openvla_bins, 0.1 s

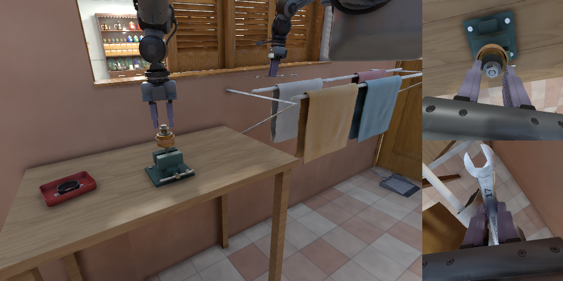R 299 -323 1105, -9 93 36, -4 -36 93, 18. L -144 -53 691, 4 93 36, 99 -9 12, 34. Base. Camera 370, -4 -93 -36

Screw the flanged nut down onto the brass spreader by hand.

128 128 128 128 128 128 21 128 128 128 126 87 112 93 128 128 128
